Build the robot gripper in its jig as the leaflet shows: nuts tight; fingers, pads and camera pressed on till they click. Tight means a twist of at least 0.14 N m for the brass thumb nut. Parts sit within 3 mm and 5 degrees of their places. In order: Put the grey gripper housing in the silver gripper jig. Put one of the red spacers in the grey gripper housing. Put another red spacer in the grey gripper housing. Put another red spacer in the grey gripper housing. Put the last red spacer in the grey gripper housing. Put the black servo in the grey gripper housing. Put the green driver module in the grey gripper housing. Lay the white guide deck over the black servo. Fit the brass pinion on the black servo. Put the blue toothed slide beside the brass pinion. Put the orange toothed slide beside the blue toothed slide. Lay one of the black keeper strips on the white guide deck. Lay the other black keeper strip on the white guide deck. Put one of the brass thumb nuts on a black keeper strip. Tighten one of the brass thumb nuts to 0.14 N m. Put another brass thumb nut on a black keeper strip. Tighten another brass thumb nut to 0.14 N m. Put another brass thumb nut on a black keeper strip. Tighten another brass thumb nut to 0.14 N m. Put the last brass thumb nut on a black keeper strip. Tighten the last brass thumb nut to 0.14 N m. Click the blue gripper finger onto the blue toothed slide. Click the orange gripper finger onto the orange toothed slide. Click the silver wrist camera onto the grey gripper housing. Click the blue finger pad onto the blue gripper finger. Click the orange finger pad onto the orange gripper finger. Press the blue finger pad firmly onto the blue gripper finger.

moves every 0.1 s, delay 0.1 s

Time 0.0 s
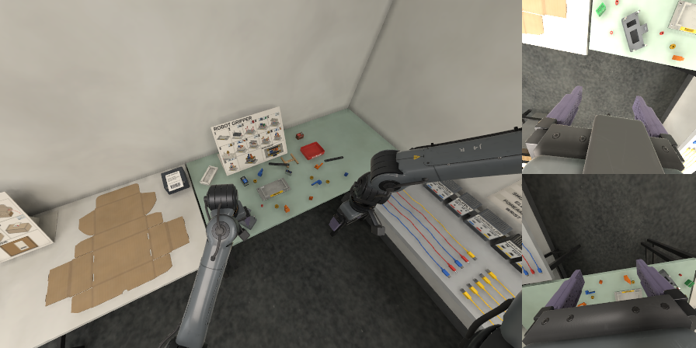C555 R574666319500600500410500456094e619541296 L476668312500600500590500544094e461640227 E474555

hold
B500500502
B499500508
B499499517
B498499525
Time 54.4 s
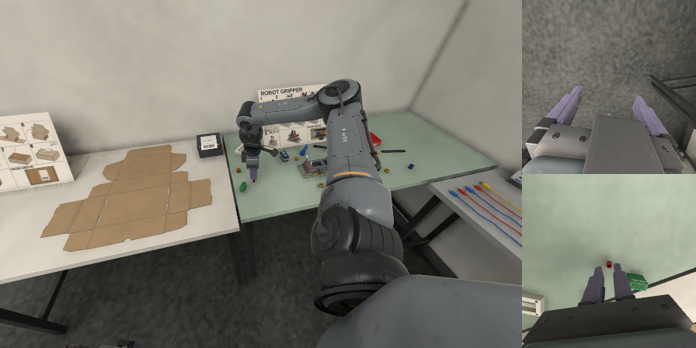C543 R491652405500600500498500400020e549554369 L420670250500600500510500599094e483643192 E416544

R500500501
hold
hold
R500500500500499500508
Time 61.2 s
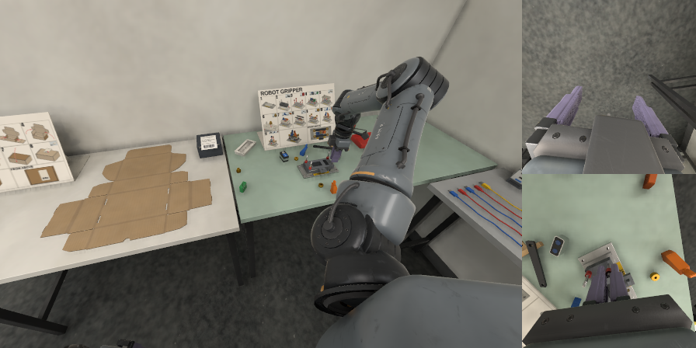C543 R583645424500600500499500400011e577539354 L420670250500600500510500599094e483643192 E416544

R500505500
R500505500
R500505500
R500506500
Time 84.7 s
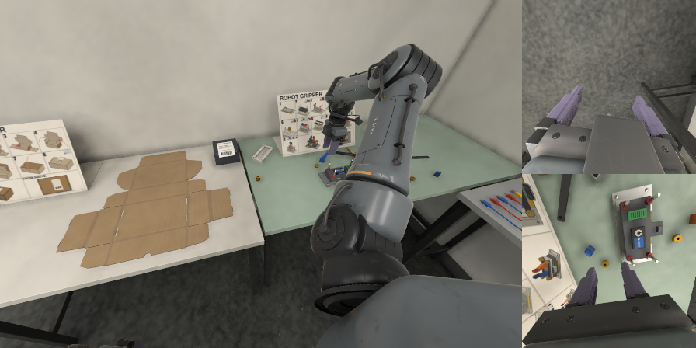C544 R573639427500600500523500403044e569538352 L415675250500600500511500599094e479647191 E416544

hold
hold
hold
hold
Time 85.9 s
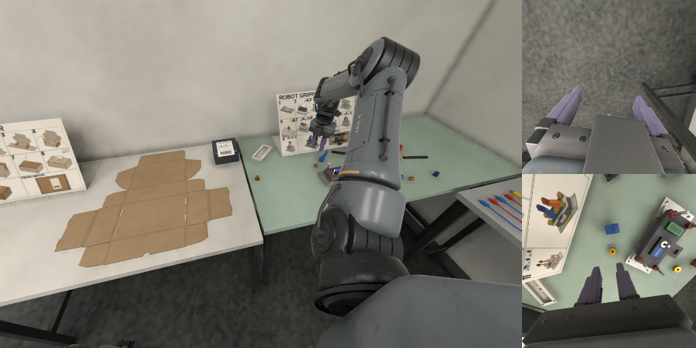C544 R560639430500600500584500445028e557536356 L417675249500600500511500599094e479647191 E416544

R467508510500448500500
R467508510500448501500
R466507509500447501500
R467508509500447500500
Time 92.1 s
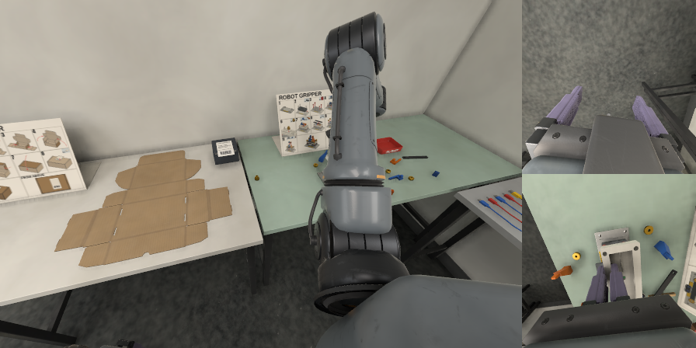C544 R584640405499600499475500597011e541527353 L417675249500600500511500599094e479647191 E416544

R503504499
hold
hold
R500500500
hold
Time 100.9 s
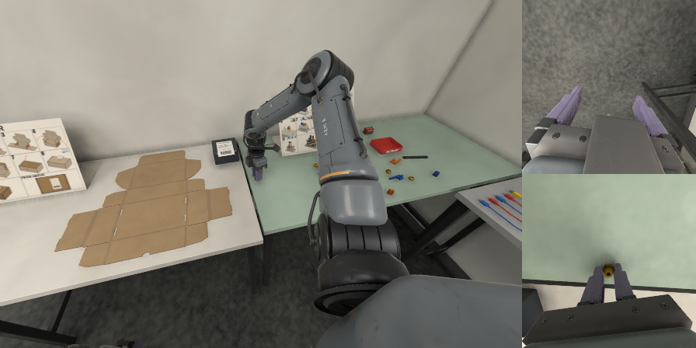C544 R494662407500600500548500412015e533543363 L417675249500600500511500599094e479647191 E416544

hold
R504495501
R511486501
R523481501
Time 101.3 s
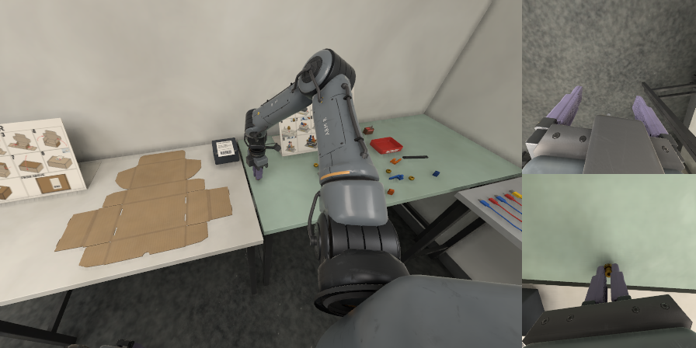C544 R495661408500600500548500412013e534542363 L417675249500600500511500599094e479647191 E416544

R537481502500501500500
R547483502
R551485502e520479485
R552487503500501500500e518482486
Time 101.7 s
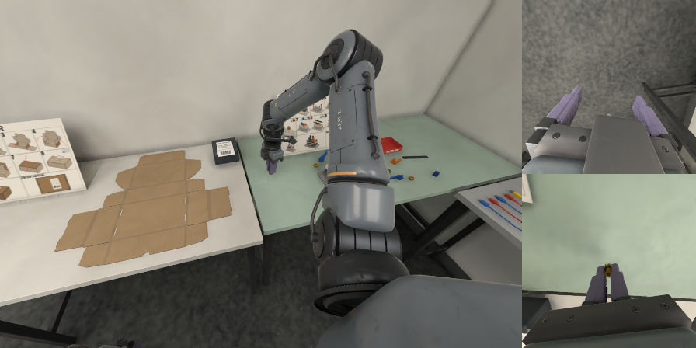C544 R512653408500600500547500412013e542533358 L417675249500600500511500599094e479647191 E416544

R552487503e519485486
R552486502500501500500e518487487
R552486502e517489487
R552486503500501500500e515491488
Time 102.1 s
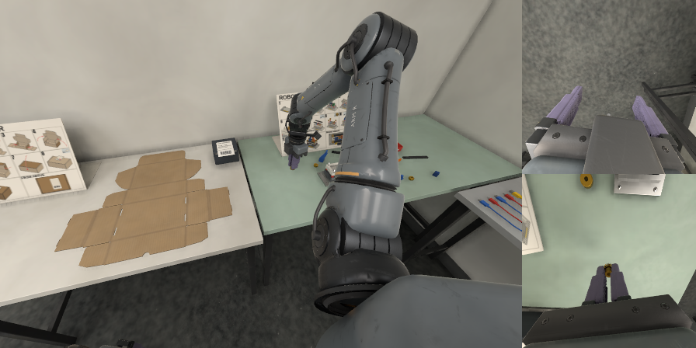C544 R536647409500600500546500411013e550526351 L417675249500600500511500599094e479647191 E416544

R551487503
R551487503500501500500
R551487502
R552487502500501499500
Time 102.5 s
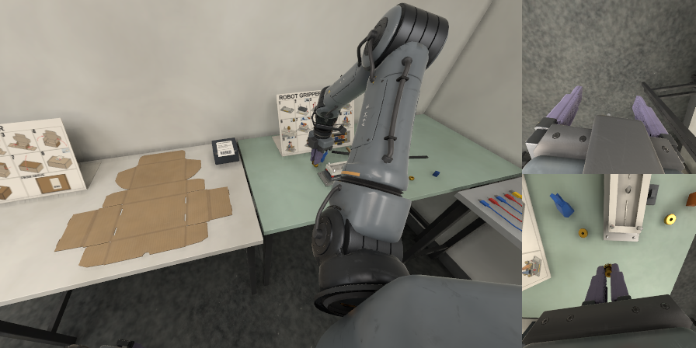C544 R559641410500600500544500410013e557523346 L417675249500600500511500599094e479647191 E416544

R553489503500502499500
R550497503
R545507502
R533514501
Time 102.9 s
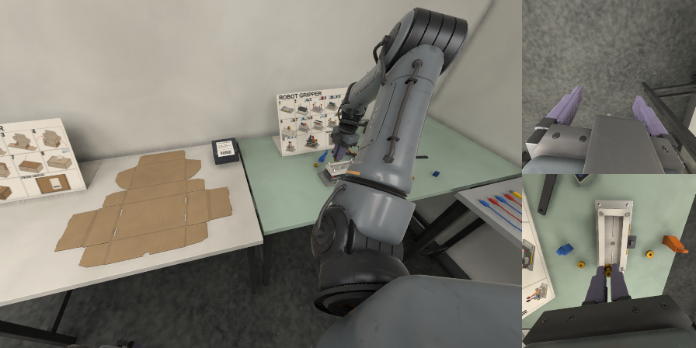C544 R582638411500600500543500410013e563524344 L417675249500600500511500599094e479647191 E416544

R517517501
R506514501
R502507500
R500501500
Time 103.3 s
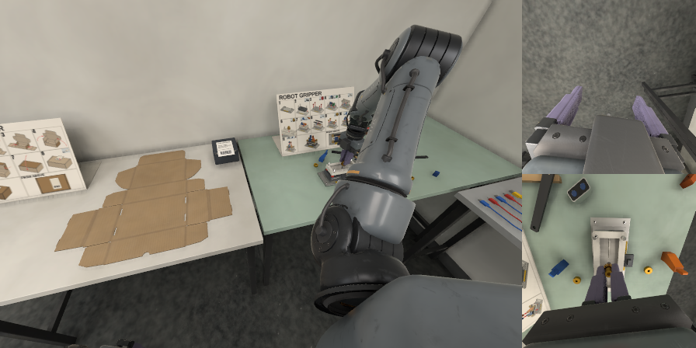C544 R589644411500600500543500410013e567529347 L417675249500600500511500599094e479647191 E416544

hold
hold
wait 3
R500501500500502500500
R500502500500504500500
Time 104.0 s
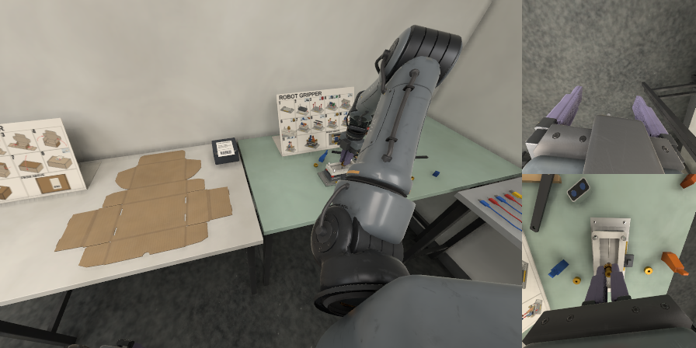C544 R589644411500600500543500410013e567529347 L417675249500600500511500599094e479647191 E416544

R499503500500504500500
hold
R500501500
R501502501
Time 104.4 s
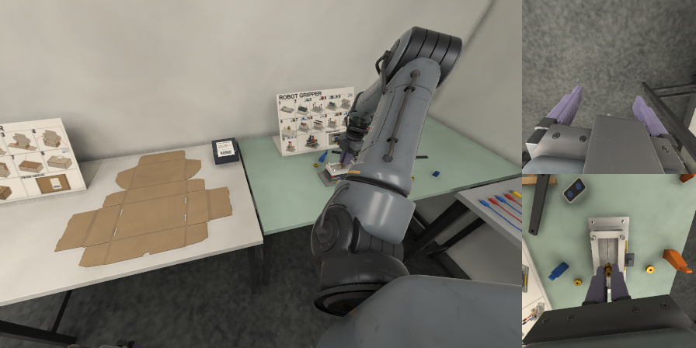C544 R589645411500600500539500408013e568530347 L417675249500600500511500599094e479647191 E416544

R500504500
R500505500
R500505500
R500504500
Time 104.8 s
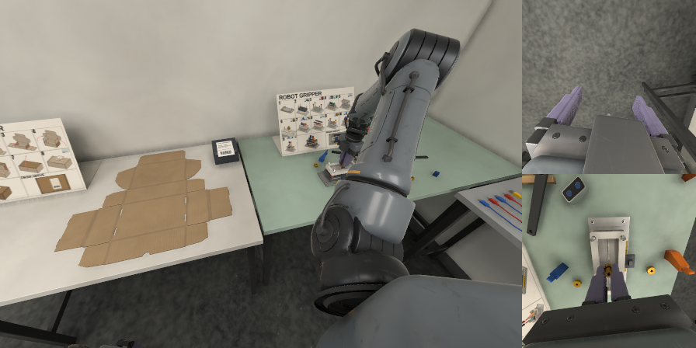C544 R589647411500600500539500408013e568531348 L417675249500600500511500599094e479647191 E416544

R500504500
R500504500
R500503500
hold
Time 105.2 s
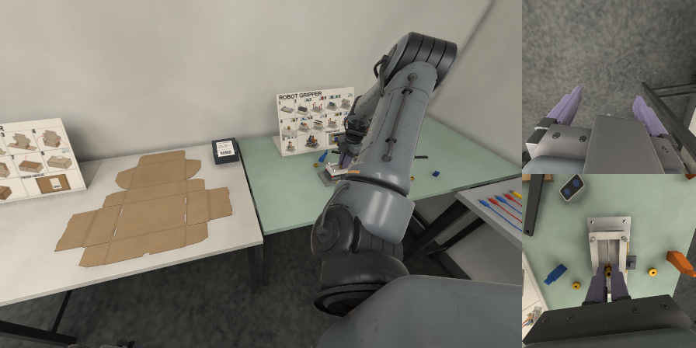C544 R589649411501600500539500408013e569532348 L417675249500600500511500599094e479647191 E416544

hold
hold
R500500500500500500510
hold
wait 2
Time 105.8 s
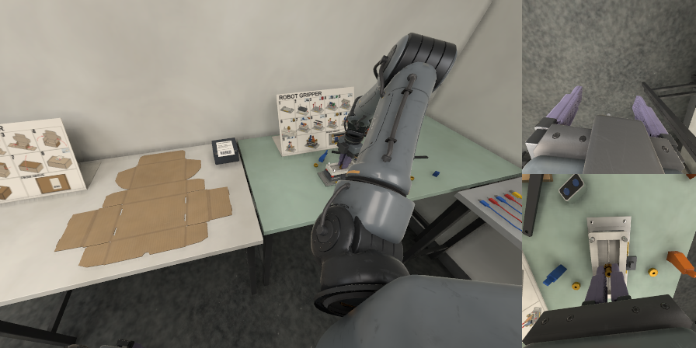C544 R589649411501600500539500408017e569532349 L417675249500600500511500599094e479647191 E416544

hold
hold
R500494500
R500483500
R501477500
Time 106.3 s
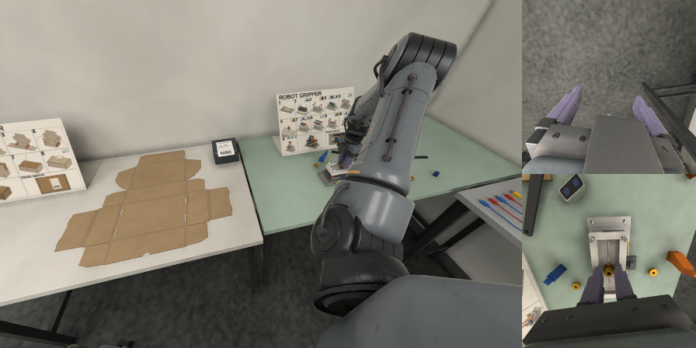C544 R589648411500600500539500408023e568532348 L417675249500600500511500599094e479647191 E416544

R500479500
R499486500
R500494500
hold
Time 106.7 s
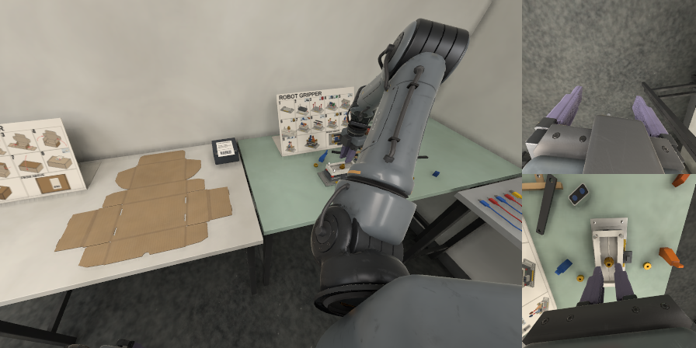C544 R589640411501600500538500408023e567527345 L417675249500600500511500599094e479647191 E416544

hold
B498500500
B491499500
B482497500
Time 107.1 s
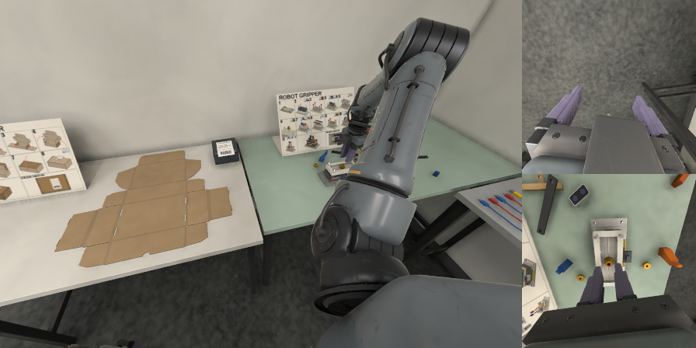C544 R589639411500600500539500408023e567527345 L417675249500600500511500599094e479647191 E416544

B472495500
B464493500
B456491500
B449490501
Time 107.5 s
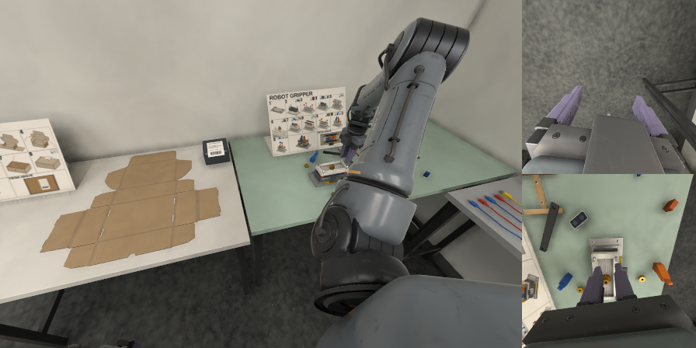C544 R586634410501600500539500408023e563522343 L415670246500600500511500599094e476642188 E416544

B444490501
B440489500
B437488500
B435488500
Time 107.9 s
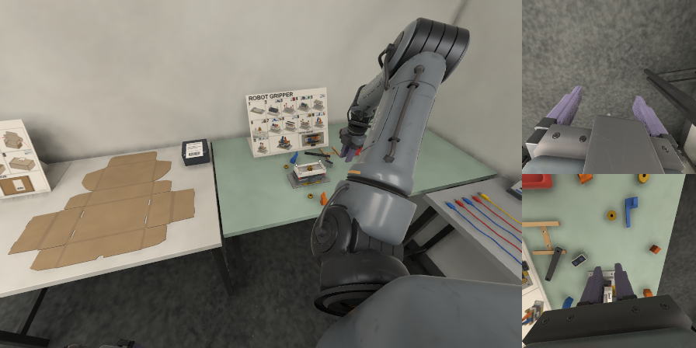C544 R593637418501600500540500408023e569524351 L424672253500600500510500600094e484645195 E416544

B435488500
B436488501
B438489501
B442489500
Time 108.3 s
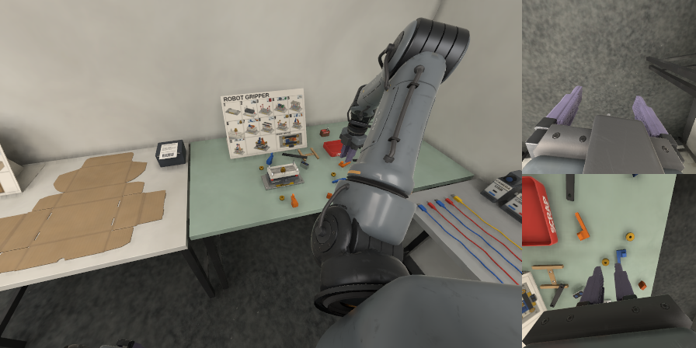C544 R592634412501600500539500408023e567522345 L421670248500600500511500599094e480642190 E416544

B447490500
B454491500
B461493500
B468494500
